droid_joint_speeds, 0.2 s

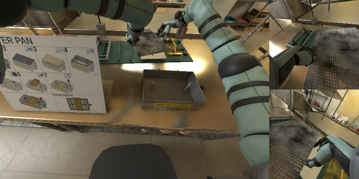R joints 87 45 -36 50 109 -84 34, 716 -190 1017, -12 40 -91, 96 28 0, 33, tips 13 8 104, 13 71 105, 5 37 62. L joints 137 23 -118 69 128 -71 151, 628 -53 1023, 19 -45 -87, -60 -76 26, 0, tips 28 -66 79, 24 -93 102, 5 -34 54. Torso joints 181. Base. Camera 182 -4 1285, 56 -5 -83, -6 -100 1

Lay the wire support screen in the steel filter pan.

[0.00, -0.01, 0.00, -0.01, 0.00, 0.00, 0.00, 0.60, 0.000, 0.000, 0.000, 0.000, 0.000, 0.000, 0.000, 0.000, 0.000, 0.00, 0.00, 0.00, 0.00, 0.00, 0.00, 0.00, 1.00, 0.000, 0.000, 0.000, 0.000, 0.000, 0.000, 0.000, 0.000, 0.000, 0.000, -0.075, -0.284, 0.48]
